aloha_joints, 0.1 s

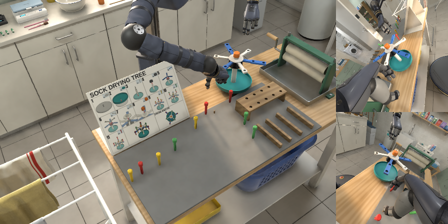R joints 47 77 -81 106 114 -42 -56, 370 -294 1035, -19 9 -98, 43 90 0, 52, tips 15 13 124, 24 80 125, 7 81 125, -10 40 66, -22 39 59. L joints 21 50 -38 115 74 -66 -38, 404 158 1062, 0 0 -100, -20 98 0, 35, tips 15 -22 124, 23 -72 125, 6 -72 125, -10 -40 66, -21 -39 60. Torso joints 936. Base. Camera 685 -1386 1984, -32 63 -71, 91 41 -5
[0.368, 0.864, -0.671, 2.012, 1.286, -1.158, -0.665, 0.37, 0.015, -0.022, 0.124, 0.023, -0.072, 0.125, 0.006, -0.072, 0.125, -0.010, -0.040, 0.066, -0.021, -0.039, 0.060, 0.821, 1.348, -1.411, 1.848, 1.994, -0.731, -0.976, 0.54, 0.015, 0.013, 0.124, 0.024, 0.080, 0.125, 0.007, 0.081, 0.125, -0.010, 0.040, 0.066, -0.022, 0.039, 0.059, 0.936, 0.000, 0.000, 0.000]

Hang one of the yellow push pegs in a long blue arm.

[0.368, 0.864, -0.671, 2.011, 1.287, -1.158, -0.666, 0.37, 0.014, -0.021, 0.124, 0.023, -0.072, 0.125, 0.006, -0.072, 0.125, -0.010, -0.040, 0.066, -0.021, -0.039, 0.060, 0.773, 1.322, -1.372, 1.621, 2.172, -0.962, -1.332, 0.54, 0.014, 0.013, 0.124, 0.024, 0.080, 0.125, 0.007, 0.081, 0.125, -0.010, 0.040, 0.066, -0.021, 0.039, 0.059, 0.936, 0.000, 0.000, 0.000]
